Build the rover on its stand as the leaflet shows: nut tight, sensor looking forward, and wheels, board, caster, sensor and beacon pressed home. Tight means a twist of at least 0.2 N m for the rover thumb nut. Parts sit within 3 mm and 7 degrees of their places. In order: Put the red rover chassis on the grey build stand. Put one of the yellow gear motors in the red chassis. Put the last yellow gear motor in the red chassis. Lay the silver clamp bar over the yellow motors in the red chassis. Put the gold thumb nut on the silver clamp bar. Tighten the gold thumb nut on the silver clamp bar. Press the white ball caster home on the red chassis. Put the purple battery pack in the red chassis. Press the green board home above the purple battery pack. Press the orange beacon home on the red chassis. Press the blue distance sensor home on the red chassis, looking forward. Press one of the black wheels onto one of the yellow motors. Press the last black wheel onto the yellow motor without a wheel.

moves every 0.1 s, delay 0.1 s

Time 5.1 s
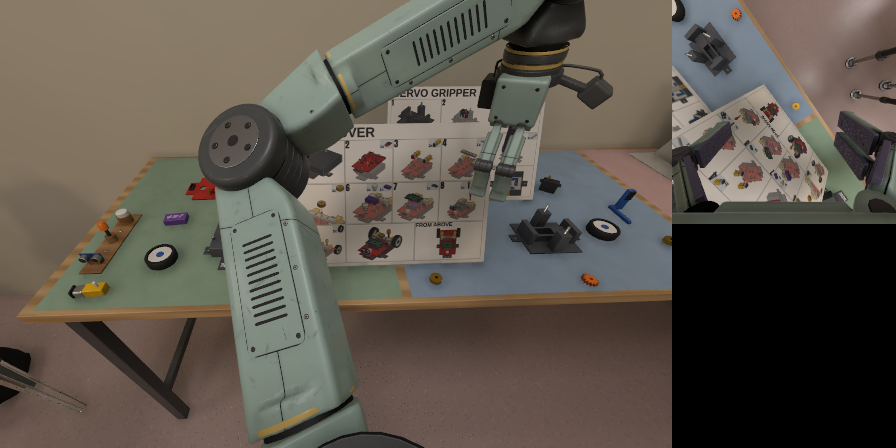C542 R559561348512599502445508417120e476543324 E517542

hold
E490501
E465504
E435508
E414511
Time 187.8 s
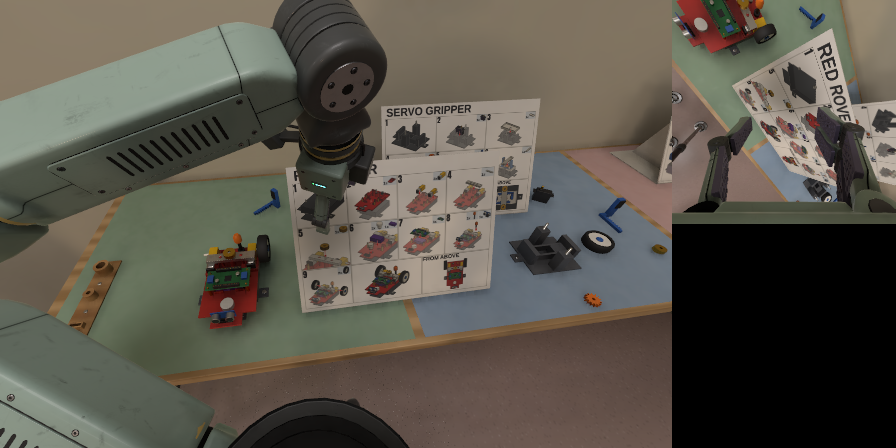C545 R504573337503591541539461583080e422540282 E492545

R564494503502523501500e533503558
R565495504502523501500e539507560
R565496505502523501500e543505552
R565497506503523501500e548509551
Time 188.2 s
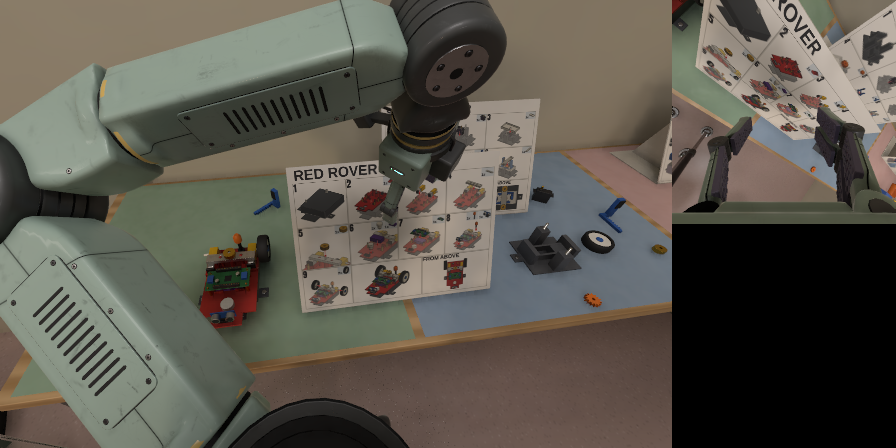C545 R531570338515590540565461565080e439541306 E492545

R564498507504522501500e549508543
R564500508504522502500e548501533
R563500508505522502500e551507531
R563500509505522502500e553514531
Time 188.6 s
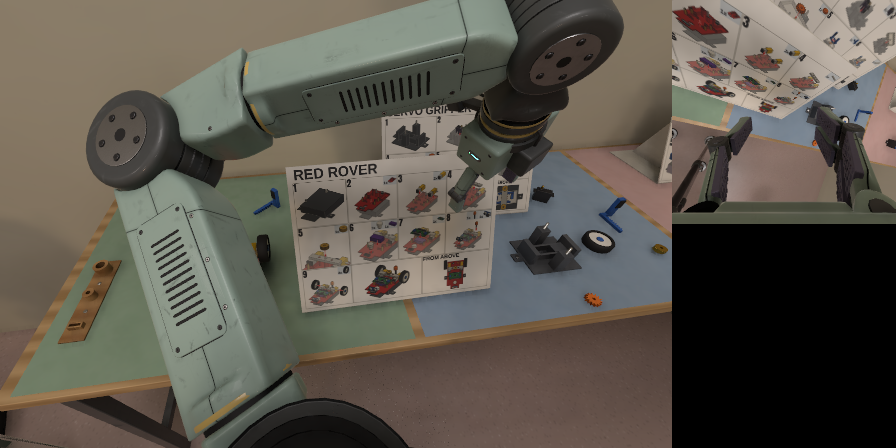C545 R559569341525589537584461537080e461543323 E492545

R563502510506522502500e553511524
R564503511507522502500
R563504511507522502500
R563505512508521503500
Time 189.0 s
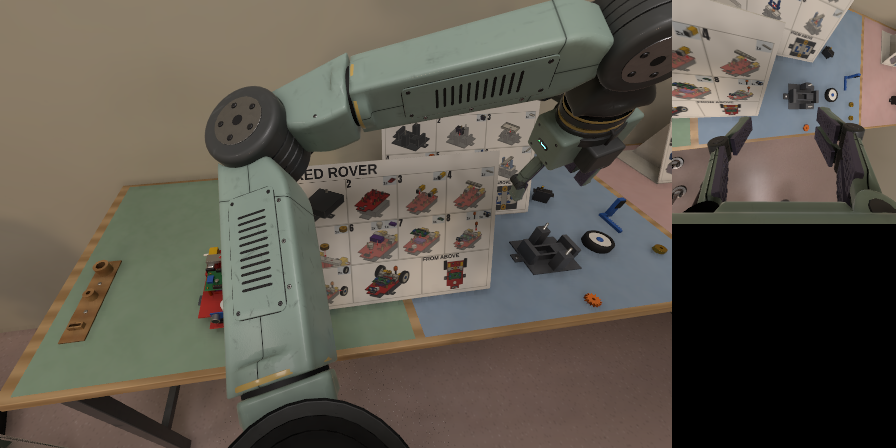C545 R587570345533588535593464505080e484546331 E492545

R563506513509521503500
R563507513509521502500
R561508514509520502500
R563510515510521502500
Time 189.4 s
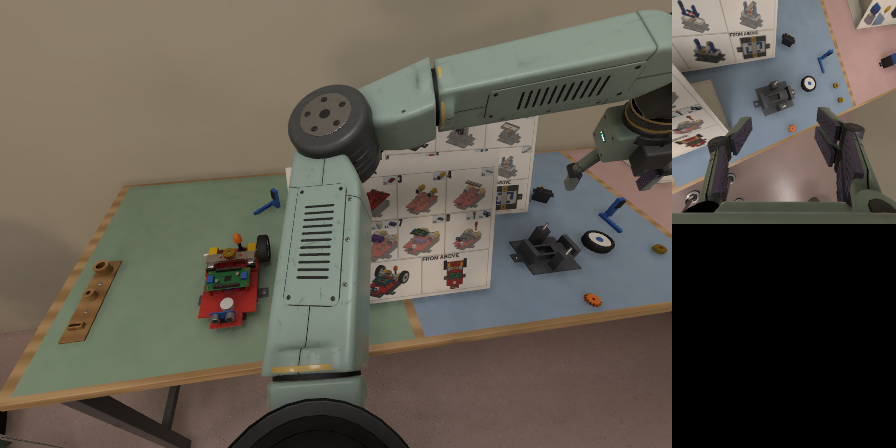C545 R614573351539586534591470472080e507547332 E492545

R562512515511520502500e549514495
R561515516512520502500
R559517517513519502500
R558521519514518501500
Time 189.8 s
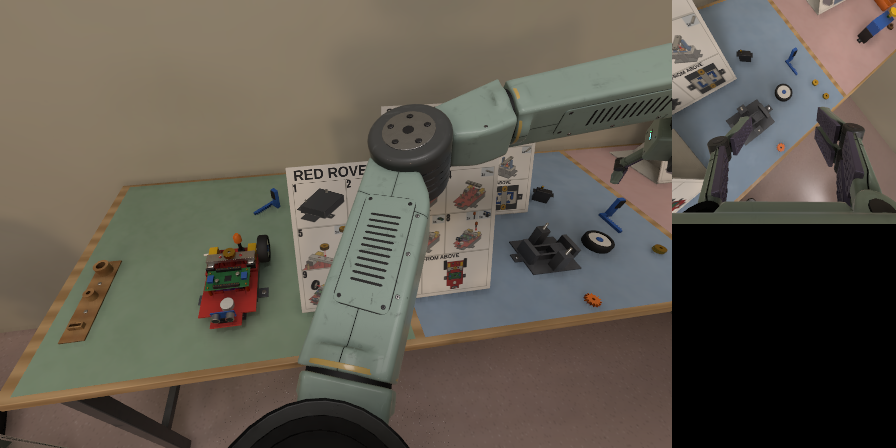C545 R640578357544583534579481442080e529553328 E492545

R554526520514516500500
R544536521514513500500
R532545522513509499500
R516552523510505497500
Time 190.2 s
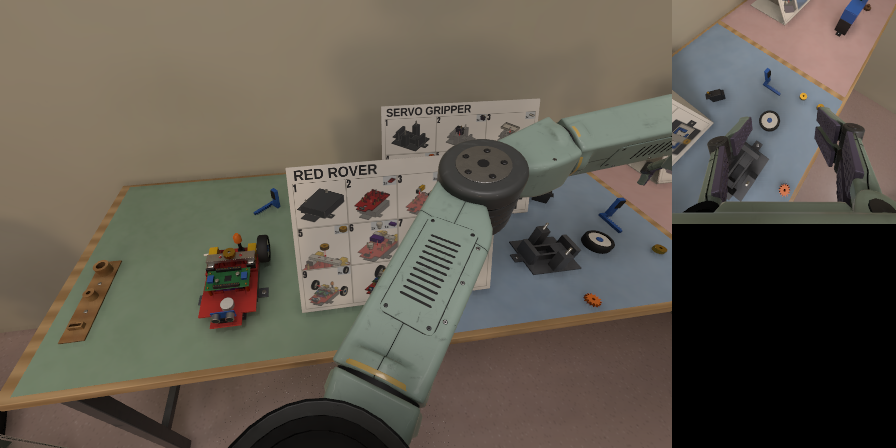C545 R662592365550577538565496424080e545562322 E492545

R503558522507501496500
R497562520504500496500
R497560516502500497500
R497551512
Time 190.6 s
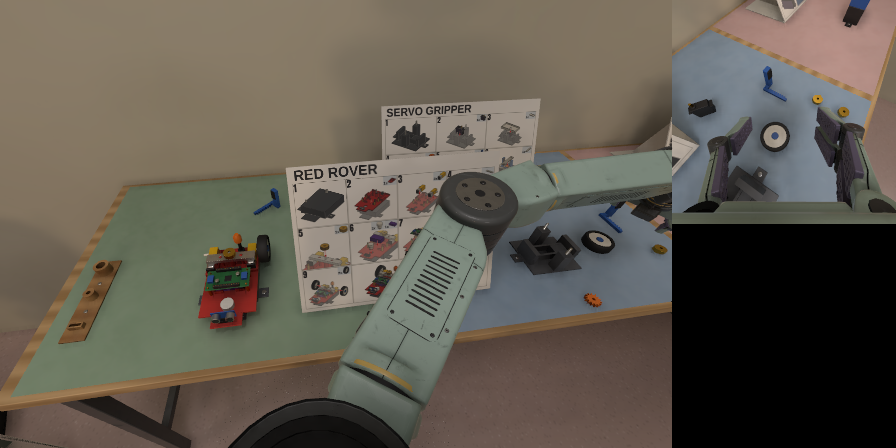C545 R664616373555572543562500422080e542576325 E492545

R497537508
R498518504501500500500
R499506502
hold
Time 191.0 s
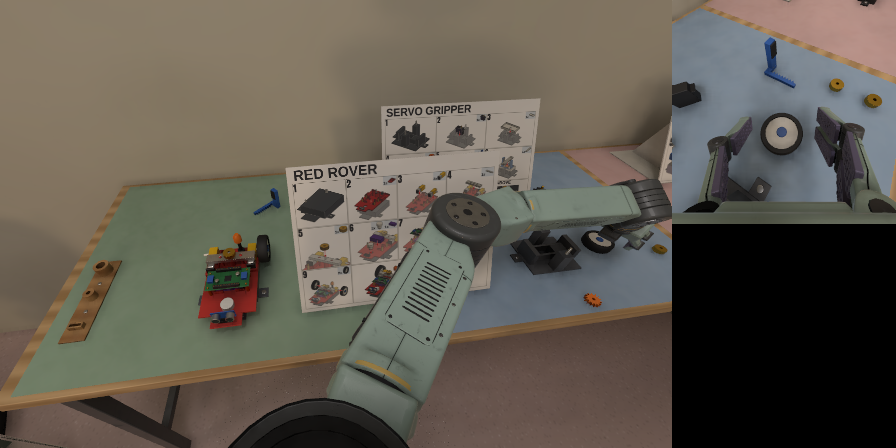C545 R663629376555571544563500422080e542581326 E492545

hold
R499511501
R499520502
R499520502
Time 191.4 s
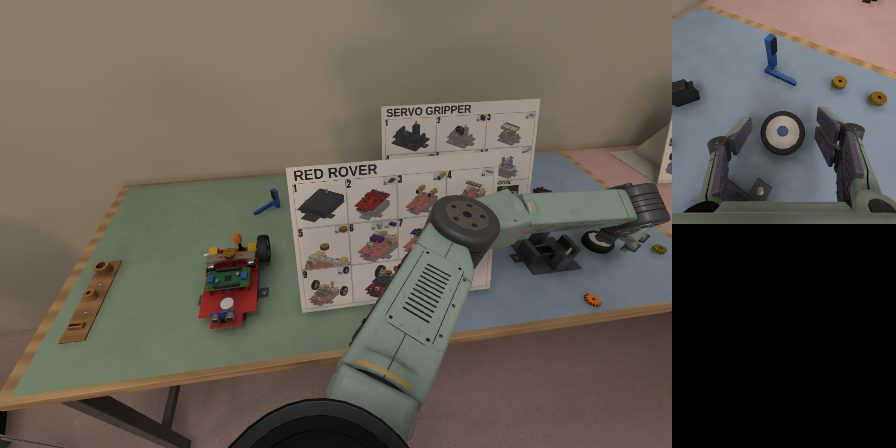C545 R663634376555571544563500422080e542583326 E492545

R499513501
R500506500
R500502500
hold
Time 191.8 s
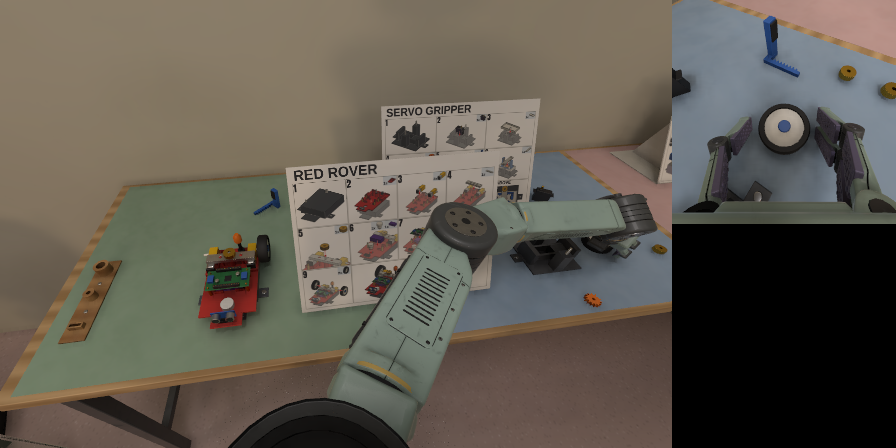C545 R663637376555571544563500422080e542585325 E492545

R500500500500500500472
hold
hold
hold
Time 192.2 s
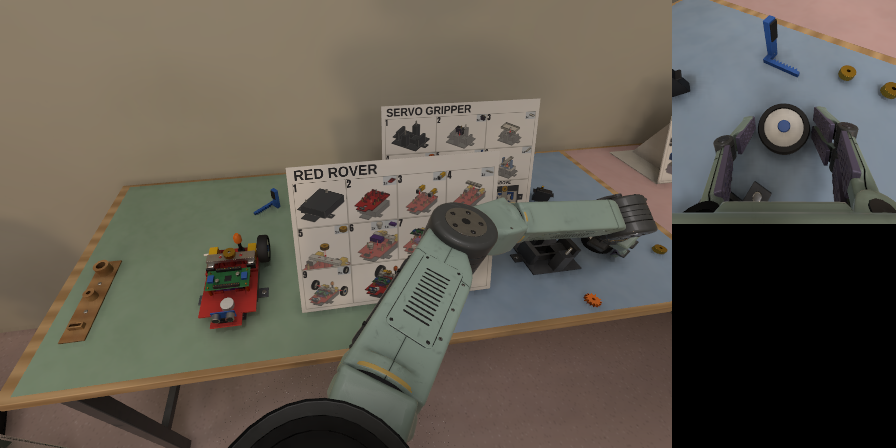C545 R663637376555571544563500422064e542585325 E492545

hold
hold
hold
hold
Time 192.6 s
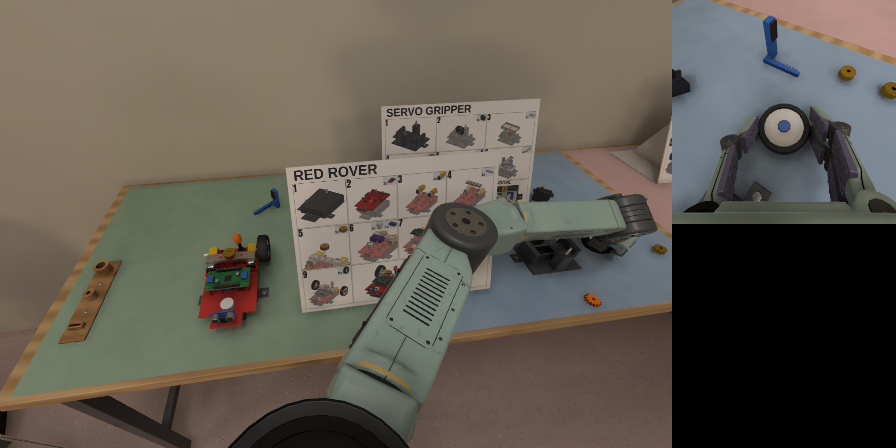C545 R663637376555571544563500422063e542585325 E492545

R500498500
R500489500
R500479500
R500475500
